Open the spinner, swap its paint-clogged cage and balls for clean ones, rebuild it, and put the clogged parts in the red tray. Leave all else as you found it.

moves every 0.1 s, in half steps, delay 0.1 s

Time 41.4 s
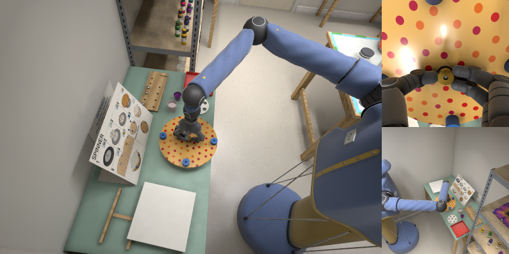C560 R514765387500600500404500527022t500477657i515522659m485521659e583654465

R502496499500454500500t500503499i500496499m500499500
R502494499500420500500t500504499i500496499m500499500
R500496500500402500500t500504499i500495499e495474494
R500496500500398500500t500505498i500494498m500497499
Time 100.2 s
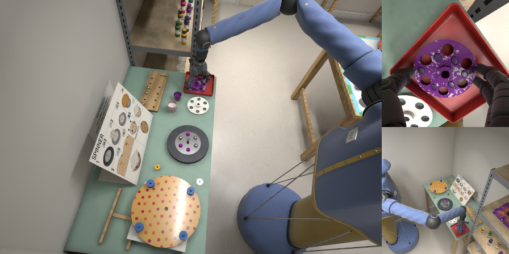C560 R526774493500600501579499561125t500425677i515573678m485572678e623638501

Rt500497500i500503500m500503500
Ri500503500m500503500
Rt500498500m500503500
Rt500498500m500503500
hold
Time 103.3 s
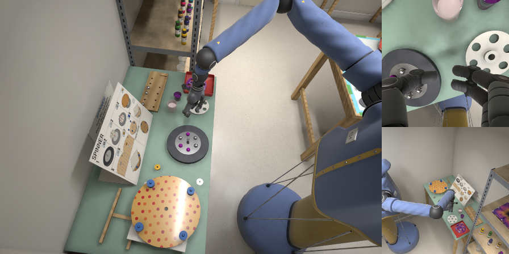C560 R518757424492599488559514580025t500475658i515522660m485522660e609630489

R493502426495492502500t500503499i500497499m500497499e470514477
R493502426495492504500t500501501i500502501m500502501e472512477
R493504431497492503500
R494506439497494503500
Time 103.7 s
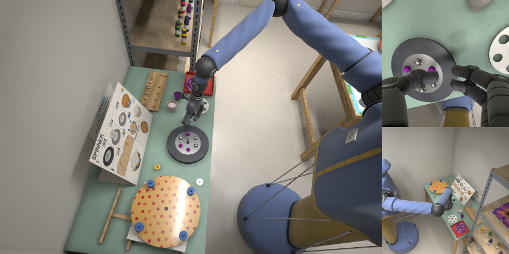C560 R516758409491599485554517583021t500477658i515520659m485520659e603631485

R496504453497496503500
R499504465498496501500
R500500480498498501500
hold
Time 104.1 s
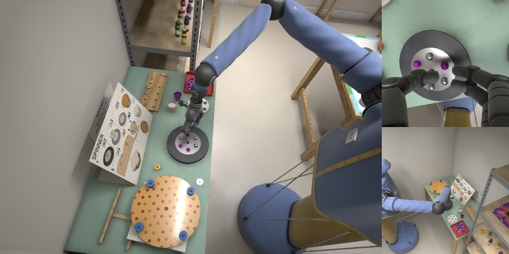C560 R515759400491598484551519584022t500477658i515521660m485521660e599633481

hold
hold
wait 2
R502498499
hold
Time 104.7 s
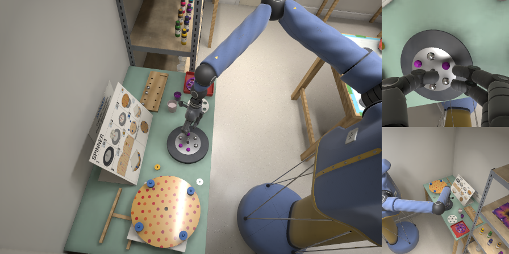C560 R515759400490598483551519584022t500477658i515521660m485521660e598634481

hold
hold
R499516494
R496536491
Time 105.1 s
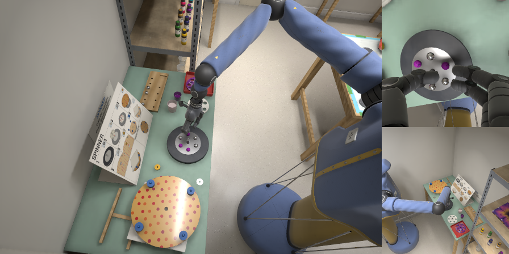C560 R515759400490598483551519584022t500477658i515521660m485521660e599634481

R495546489
R496542491
R499538492
R499530492
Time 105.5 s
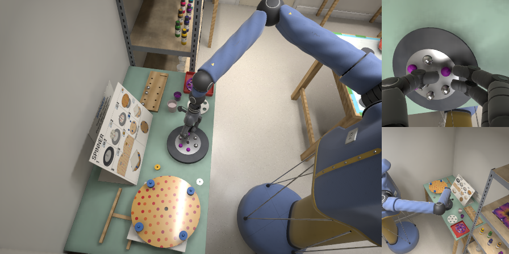C560 R514769398490598483551519584022t500477658i515521660m485521660e596639479

R499518494
hold
hold
Rt500504500i500496500m500496500
Rt500505500i500495500
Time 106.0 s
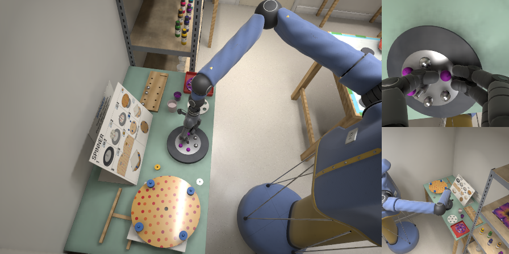C560 R513773398490598483551519584022t500477658i515521660m485521660e595643479

Rm500495500
Rt500503500i500495500m500495500
Rt500498500i500500501m500495500
Rt500499500i500499500m500500499
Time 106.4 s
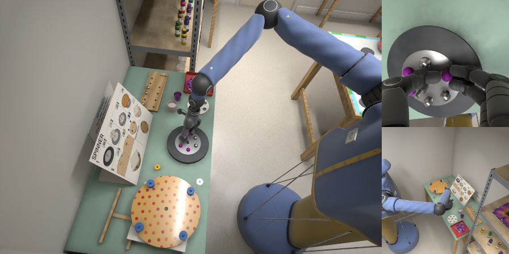C560 R513773398490598483551519584013t500482658i515517660m485517660e595643479

Rt500502498i500498498m500499499
Rt500505497i500496497m500498498
R501496497t500503499i500498499m500499500
R502490499t500503499i500497499m500498499
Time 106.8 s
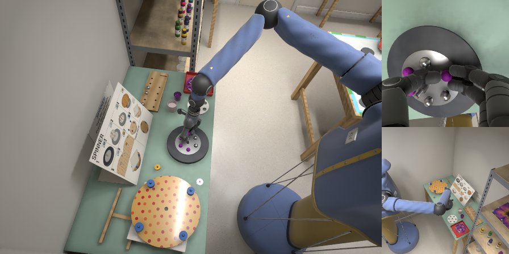C560 R513773398490598483551519584011t500482657i515516659m485515659e595643479

R502482499t500503499i500496499m500497499e499490498
R503472501t500504499e502482499
R505466502
R506462504t500505498i500495498m500496498
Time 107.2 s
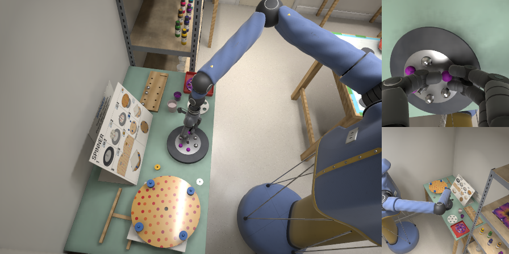C560 R514769398490598483551519584010t500483658i515515660m485514659e596639479

R504454505
R504458505
R503466503
R503478501
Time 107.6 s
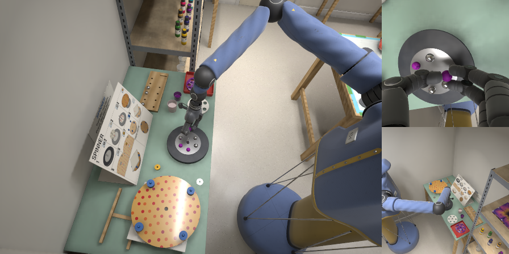C560 R514762399490598483551520584009t500483658i515515660m485514659e598635481

hold
hold
hold
R506498524502502499500
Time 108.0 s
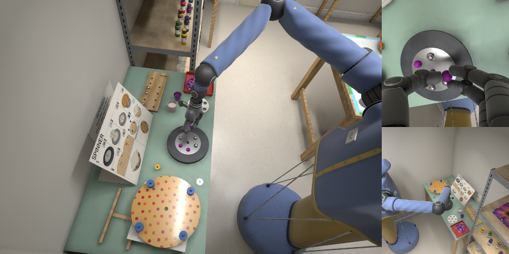C560 R515759400490598483551519584009t500483658i515515660m485514659e599634481

R515500552504504498500
R523502584503506497500
R528504599505508496500e547494540
R530504609506510495500
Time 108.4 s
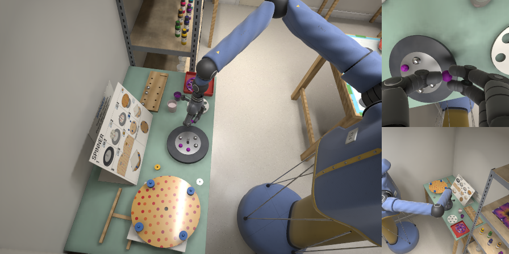C560 R518760413491599485554517583009t500483658i515515660m485514659e604634486

R529502608506508495500t500505498m500495498
R527504608506508495500t500504498
R527502608505510496500
R527502608506510495500m500496498e545498530
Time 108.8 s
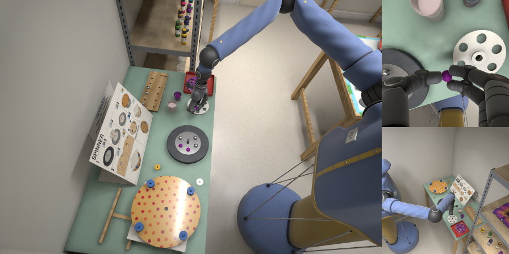C560 R524762436494599489559512580009t500483658i515515660m485514659e614632494

R529504608506508495500e540496526
R526504607506508495500t500505498i500494498e537498523
R527502608507510497500i500495498e539502524
R528502610507510497500e536502521
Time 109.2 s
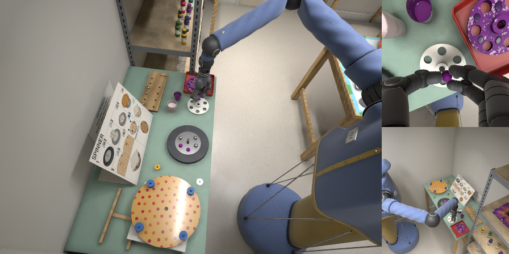C560 R529763460496600493565508576009t500483658i515515660m485514659e624632500

R530502609507508497500
R528502606506508495500
R527502602506508495500
R524502586507508497500m500495497
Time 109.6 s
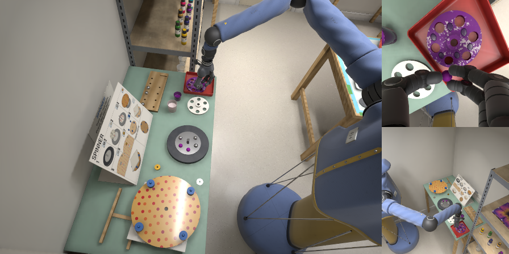C560 R535764483499600497570503572009t500483658i515515660m485514659e633632505

R517500562i500494497
R510498531504502498500
Ri500495498m500496498
Rm500495497
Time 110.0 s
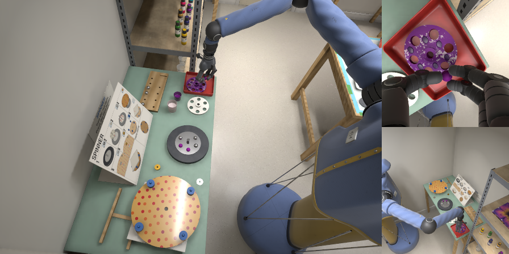C560 R538765495500600499572500570009t500483658i515515660m485514659e637632507

hold
R501500497t500504498
R501514497
R498528496
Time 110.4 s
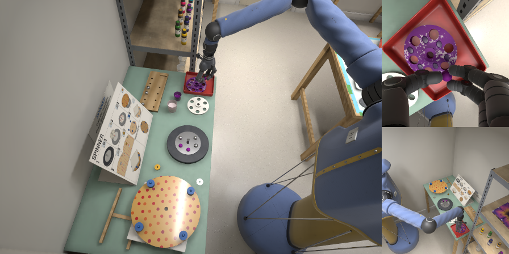C560 R538765495500600500572500570009t500483658i515515660m485514659e636632507

R498534496e485522496
R498532496501500502500e488522497
R501530497e494528501
R501524497t500503499i500496498m500497498e494530501
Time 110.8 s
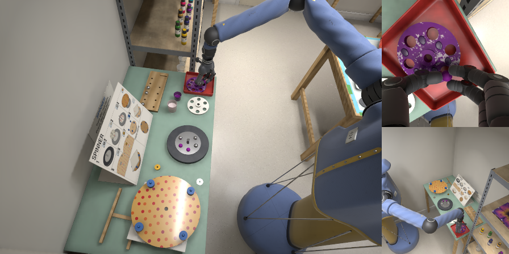C560 R537773494500600500572500570009t500483658i515515660m485514659e634636506

R502514499t500501499i500499499m500499499e493522499
R501502497t500499500i500501500m500501500e498516501
Rt500498500i500502500m500502500e497506499
Rt500497500i500503500m500504500
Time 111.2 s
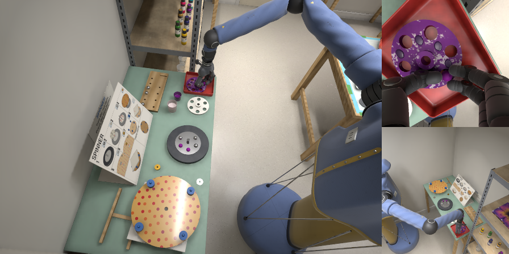C560 R537776494500600500572500570011t500482658i515516660m485514659e634640507

Rt500496500i500504500m500504500
Rt500497500i500504500m500504500
Rm500503500
hold
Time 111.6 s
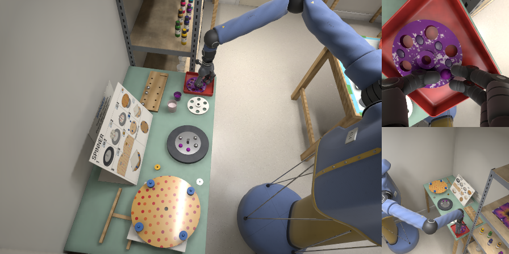C560 R537776494500600500572500570019t500478658i515520660m485519659e634639507

hold
Rm500501501
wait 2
R500470496
R499446487500504500500t500499501i500501500m500501500
R494438457501516502500
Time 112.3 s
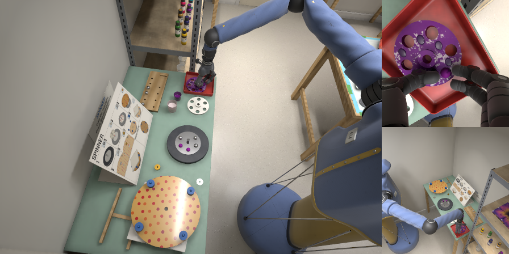C560 R537773494500600500572500569020t500478658i515521660m485520660e634638507

R489450424503530501500
R484464402503540503500
R479472391503544503500
R481480386503544503500e454502477
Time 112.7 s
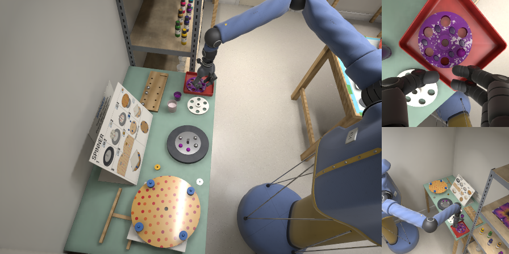C560 R535764478498600502586501551022t500477659i515521661m485521660e633635506

R483482385502544504500e447500471
R481482386502546505500
R483484385502546505500
R480486384502546505500
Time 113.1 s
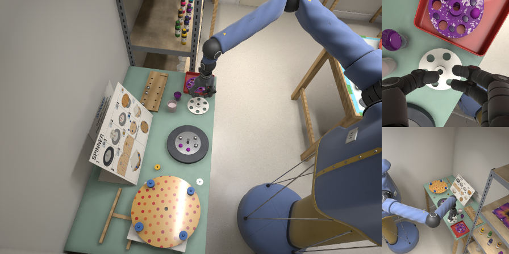C560 R530760455496600506598503521022t500477659i515521661m485521660e623634500

R480488384501546506500e436508456
R483490385501546506500e434506451
R481488386501546506500e430490442
R481490386501544506500e429476436
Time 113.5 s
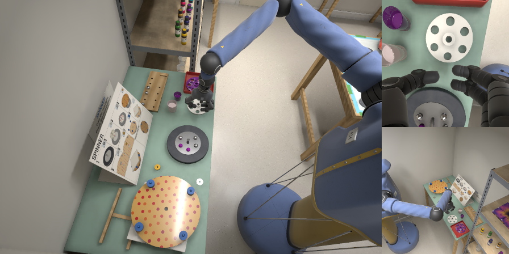C560 R526758431494599509599507487022t500477659i515521661m485521660e610635491

R481492386501544506500e430484433
R483496385500544509500e431498430
R481496386500546509500e430482420
R481496386500546509500e429484411
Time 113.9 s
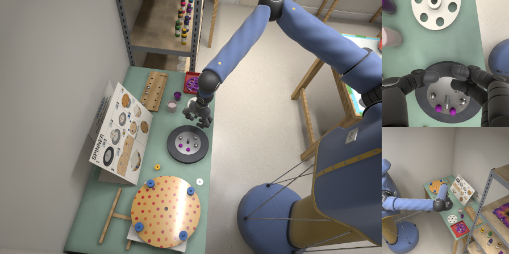C560 R522757408492599511589512457022t500477659i515521661m485521660e594632476

R480498384500546509500e434492413
R483502385500544509500e438484407
R483504391500542509500e442488406
R486506407499536507500e452508423
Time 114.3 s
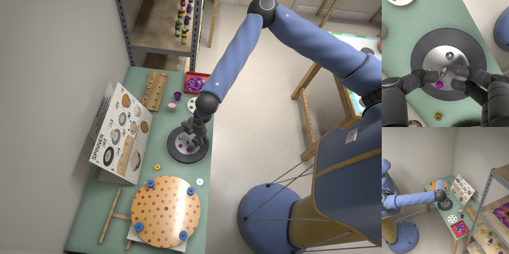C560 R518758384490598514570517430022t500477659i515521661m485521660e580627456

R489506432498528505500e468516449
R495502465500514504500e484512474
R499498487
hold
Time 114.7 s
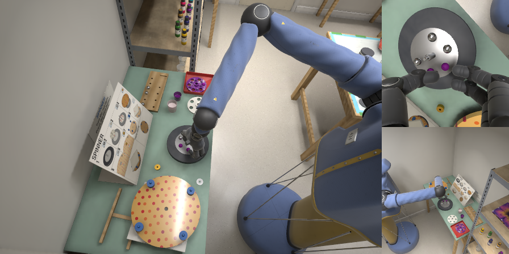C560 R516759373489598516556520420022t500477659i515521661m485521660e572628444

hold
R498518501
R495536502
R495546504
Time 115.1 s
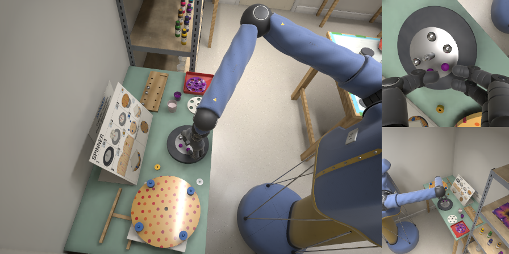C560 R516762373489598516556519420022t500477659i515521661m485521660e572629444

R496542506500500500500
R498538505
R497530503
R500518500
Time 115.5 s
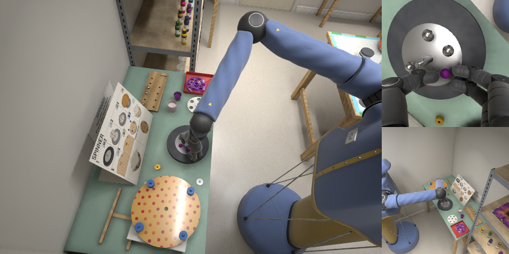C560 R514771374489598516556519420022t500477659i515521661m485521660e571636444

hold
hold
Rt500505500i500495500m500495500
hold
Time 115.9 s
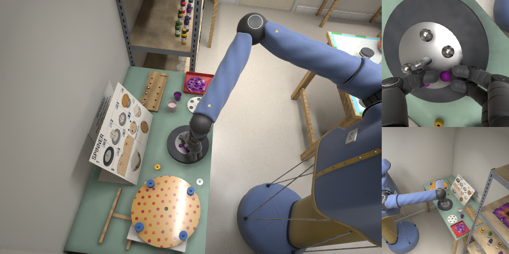C560 R514773375489598516556519420022t500477659i515521661m485521660e571638444

Rt500505500i500494500m500495500
Rt500504500i500494500m500495500
Rt500499499i500499499m500499499
Rt500501498i500498498m500498498
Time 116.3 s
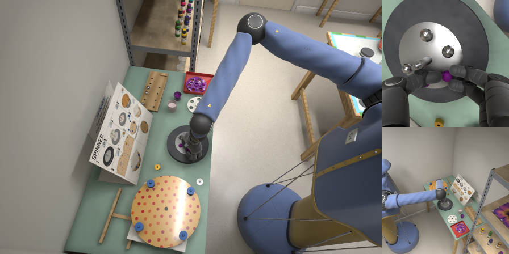C560 R514773375489598516556519420011t500482659i515516661m485516661e571638444

Rt500505496i500496497m500496497
Rt500508495i500494496m500495497
R501496497t500507496i500494497
R501490497t500507497i500493497m500495498
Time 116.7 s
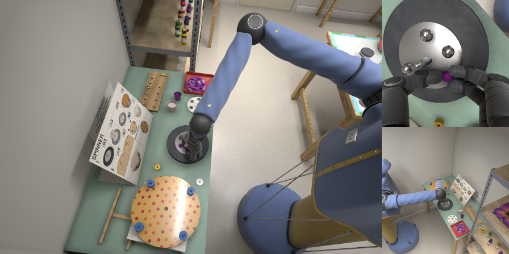C560 R514773375489598516556519420009t500483657i515515659m485514659e571638444

R502482495t500505498i500494498m500496499
R504474494t500503499i500496499
R505466491e502480499
R505460491e504472498
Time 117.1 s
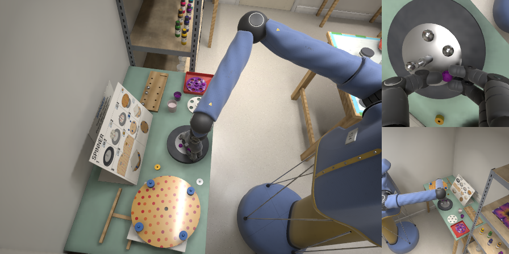C560 R515768374489598516556519420009t500483658i515515660m485514659e571635444

R505456491m500497499
R505460491
R506464493
R505480496
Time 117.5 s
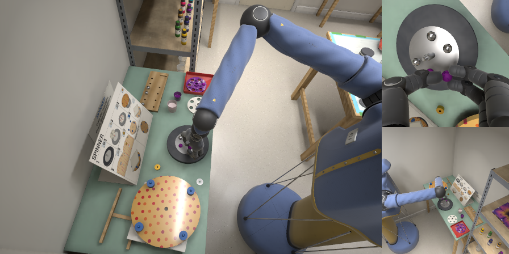C560 R515761373489598516556519420009t500483658i515515660m485514660e572630444

hold
hold
R504488524499494498500
R510476555501484497500
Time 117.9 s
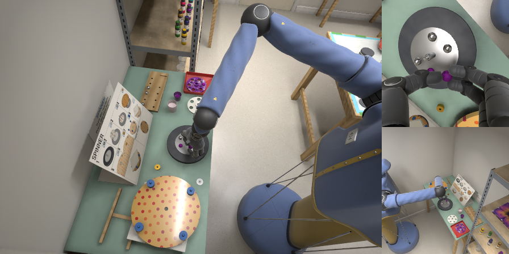C560 R516759373489598516557519420009t500483658i515515660m485514660e572628444

R514470588500478496500t500504498i500495497m500496498
R519470604499472494500e561470586
R519476614499470494500t500505498i500494497e567474588
R519480614499470494500t500506497m500495498e567484584
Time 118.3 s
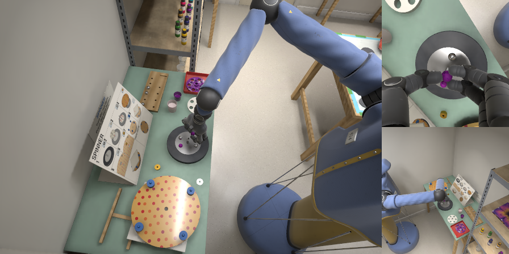C560 R519754392490599513571517431009t500483658i515515660m485514659e582623458

R519488614499470494500e571490584
R518492617499468494500t500507497i500493497m500494498e570494576
R518496617499468494500e570496572
R518498617499470494500e570496567
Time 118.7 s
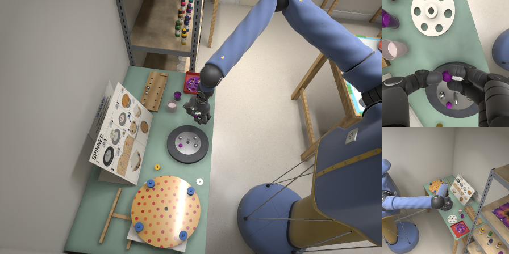C560 R522752417491599510585513449008t500484658i515515660m485514660e597620475

R520500616499470494500e568502562
R520506616499470494500e565504556
R519510614498470495500e560508550
R517512615498470495500e556512545
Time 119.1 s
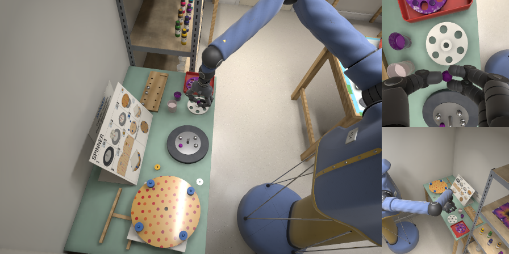C560 R526754442494600507595508469008t500484658i515515660m485514660e611619488

R519516614498468495500e555538549
R519520614498470495500e552548547
R520530612498472495500i500492496m500493497e540540535
R517534604498472495500e533544529
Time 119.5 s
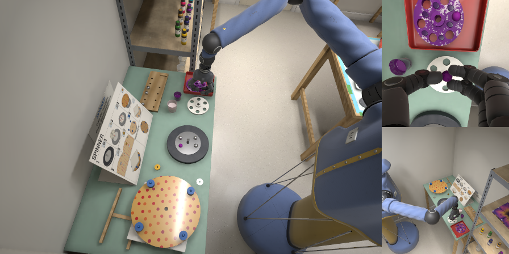C560 R530758466497600503599503490008t500484658i515514660m485514660e623624498

R513530586498476495500e524550524
R512526565498482496500
R506512532
R504502509t500506498i500493497m500495497
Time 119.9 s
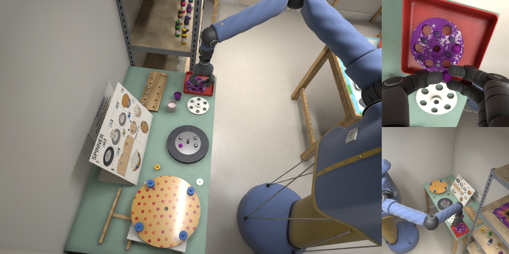C560 R532765483500600500600500506008t500484658i515514660m485513660e629632503

Rt500505498i500494497
hold
Rt500505498
R501496497500498500500
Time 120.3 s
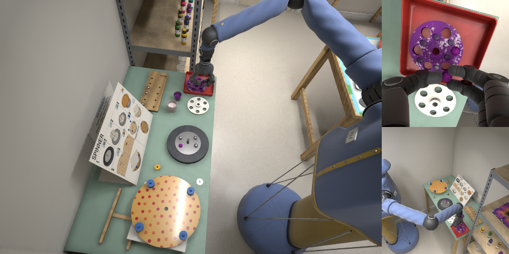C560 R533765484500600500600500506008t500483658i515514660m485513660e630632504

R501506497
R501520497
R501532497
R501534497
